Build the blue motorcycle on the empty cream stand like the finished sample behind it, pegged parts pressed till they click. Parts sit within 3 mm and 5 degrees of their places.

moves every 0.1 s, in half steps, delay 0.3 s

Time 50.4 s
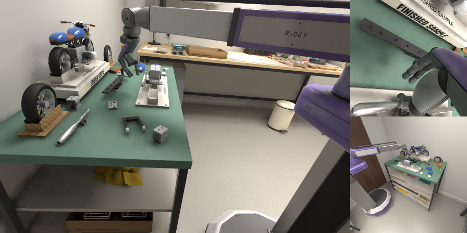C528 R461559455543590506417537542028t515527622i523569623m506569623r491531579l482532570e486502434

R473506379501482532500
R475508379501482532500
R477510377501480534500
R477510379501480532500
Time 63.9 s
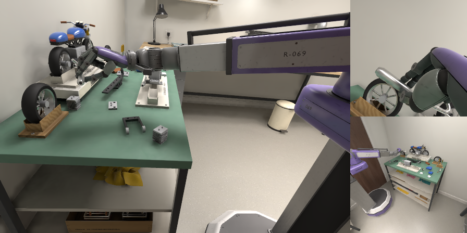C528 R438547387428563470440422483010t515535622i523560622m506559623r492528564l483531556e512531402

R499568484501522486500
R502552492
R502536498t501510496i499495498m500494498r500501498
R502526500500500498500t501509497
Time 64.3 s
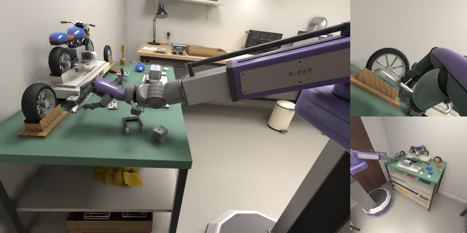C528 R437568385423564498436423505010t515535622i523560622m506559623r492528564l483531556e516547382

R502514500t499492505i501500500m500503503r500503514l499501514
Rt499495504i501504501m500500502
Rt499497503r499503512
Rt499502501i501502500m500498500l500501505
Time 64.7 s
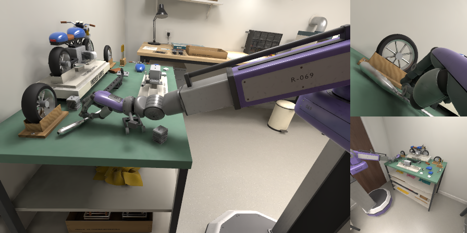C528 R437577384425566501434425507000t516546618i522555621m506552621r492528564l483531556e515553380

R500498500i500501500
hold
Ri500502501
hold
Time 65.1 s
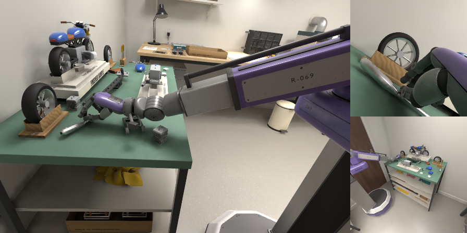C528 R437577384426567501434426507000t515542622i524559622m506552623r491531578l482532570e515554380

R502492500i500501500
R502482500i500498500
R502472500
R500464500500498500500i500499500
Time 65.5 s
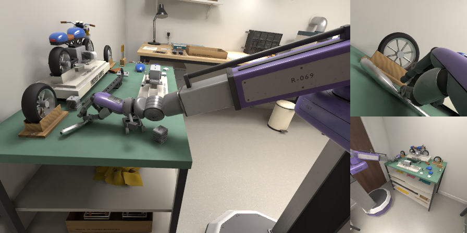C528 R437577383426567501433426507000t515543622i524560622m506553623r491532578l482532571e515554380

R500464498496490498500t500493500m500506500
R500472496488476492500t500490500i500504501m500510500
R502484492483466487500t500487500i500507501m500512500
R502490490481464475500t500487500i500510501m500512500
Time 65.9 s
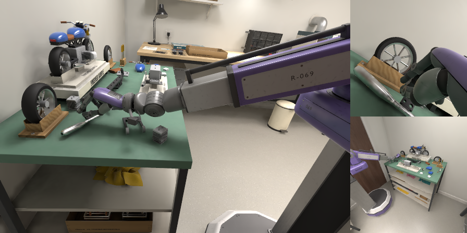C528 R437573383426567501433426507000t515543622i524559622m506553623r491532578l482532571e516549380

R499490484482466463500i500508500
R499488480486480449500m500505500
R499488476491498438500
R501490474500520440500
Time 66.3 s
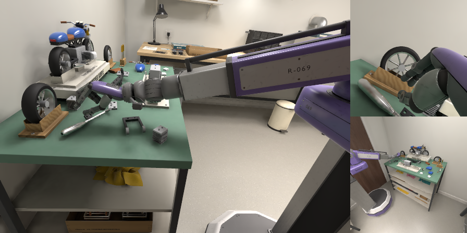C528 R437569381434573480426433500019t515531622i524565623m506565623r491532578l482532571e513542388

R501492474508538452500
R503490474513552467500
R505490476515554485500
R505492480516548499500
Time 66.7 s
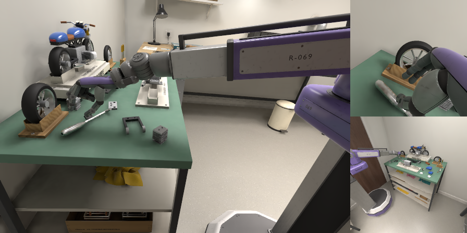C528 R438568375467590472406466500029t515526622i524570623m506569623r491532578l482532571e504527387

R503494484512536506500
R504496490506522506500
R502498496504510504500
R502500500
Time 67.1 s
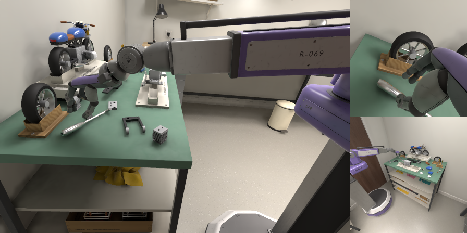C528 R439566371474596491408478531029t515526622i524570623m506570623r491532578l482532571e503520368

hold
hold
R513502515500500490500
R525504531501500480500t500496500i500504500m500504500
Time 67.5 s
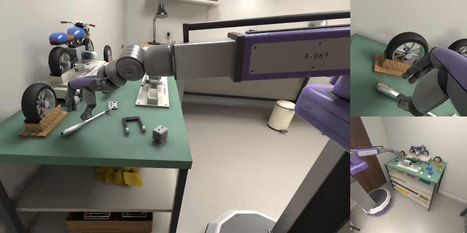C528 R439566370471596497412474540029t515526622i524570623m506570623r491532578l482532571e504521363

R532504539501502476500t500493500i500507500m500507500
R534506539501502474500t500490500i500510500m500510500
R534512539501502472500
R531516535503502474500
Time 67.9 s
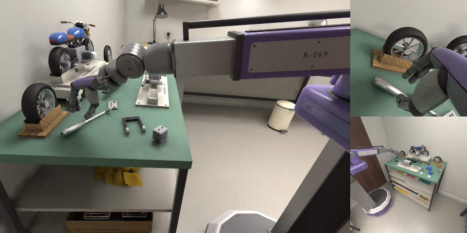C528 R441567373477597498410480539030t515525622i524570623m506570623r491532578l482532571e504520365

R523524527501502482500
R513532515502502490500
R500532508
R492526506
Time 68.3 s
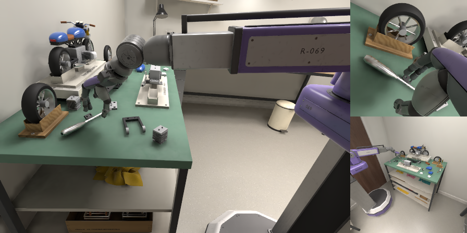C528 R448569381495600499409496541049t515516622i524580623m507580623r491532578l482532571e503517371

R486514509
R482504509
R480498511
R478498511
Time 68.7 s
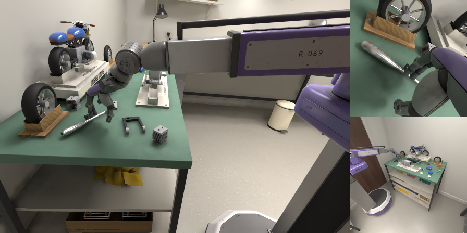C528 R449576383500600500409500541050t515515622i524580623m507580623r491532578l482532571e501521372

R480502511
R480506511
R484508509
R486510507
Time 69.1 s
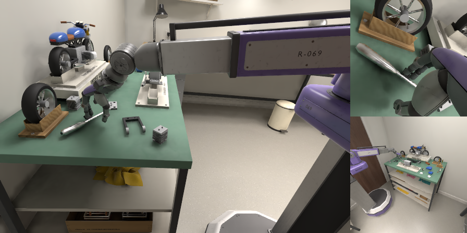C528 R445577385500600500409500541050t515515622i524580623m507580623r491532578l482532571e496522374

R494506504
hold
R502498502
hold
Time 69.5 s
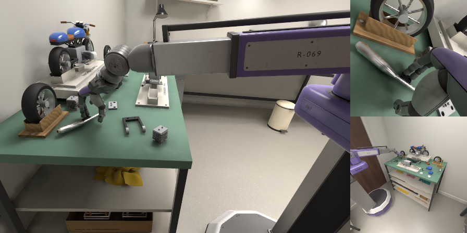C528 R441579387500600500409500541050t515515622i524580623m507580623r491532578l482532571e493524375

hold
R502494500
R502492500
R502490500
R500488500
